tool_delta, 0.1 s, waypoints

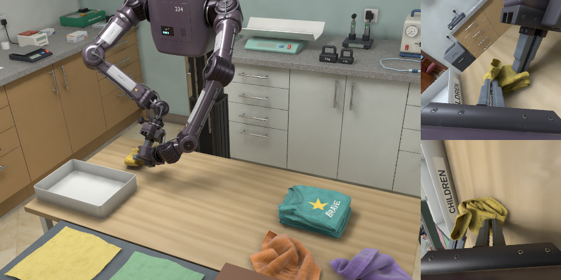R -330 957 1672, -36 71 -61, 36 71 61, 5. L -348 927 1601, -74 39 55, 65 62 43, 2. Base. Camera 985, -2 47 88, 100 5 0

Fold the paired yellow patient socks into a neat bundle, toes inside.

R500499500499499499502 L504504499499502522501 B500500500
